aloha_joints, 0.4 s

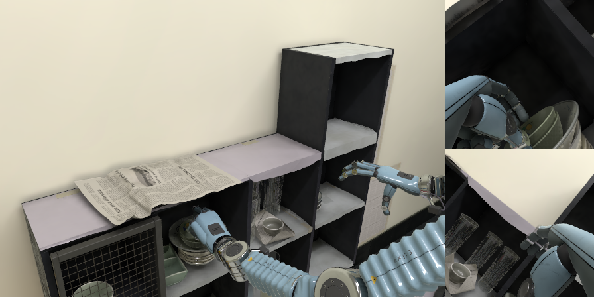R joints -33 46 -8 130 -38 -23 75, 377 -288 511, 43 0 -90, 90 1 43, 108, tips 17 10 120, 25 170 118, 7 171 118, -11 171 113, -28 167 91. L joints 35 16 -23 50 -44 10 70, 704 74 434, 45 -21 -87, -79 36 -50, 43, tips 16 -60 127, 25 -120 127, 6 -119 127, -10 -63 69, -21 -62 61. Torso joints 427. Camera 122 753 1091, 56 -73 -40, -79 -61 1
[0.615, 0.284, -0.403, 0.869, -0.760, 0.166, 1.215, 0.40, 0.016, -0.060, 0.127, 0.025, -0.120, 0.127, 0.006, -0.119, 0.127, -0.010, -0.063, 0.069, -0.021, -0.062, 0.061, -0.580, 0.799, -0.144, 2.272, -0.656, -0.403, 1.316, 1.00, 0.017, 0.010, 0.120, 0.025, 0.170, 0.118, 0.007, 0.171, 0.118, -0.011, 0.171, 0.113, -0.028, 0.167, 0.091, 0.427]

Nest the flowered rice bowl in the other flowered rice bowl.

[0.620, 0.359, -0.516, 0.967, -0.730, 0.084, 1.311, 0.41, 0.016, -0.059, 0.128, 0.025, -0.120, 0.127, 0.006, -0.120, 0.127, -0.010, -0.063, 0.071, -0.020, -0.061, 0.062, -0.580, 0.799, -0.144, 2.272, -0.657, -0.403, 1.316, 1.00, 0.017, 0.009, 0.118, 0.025, 0.170, 0.118, 0.007, 0.171, 0.118, -0.011, 0.171, 0.113, -0.028, 0.167, 0.091, 0.427]
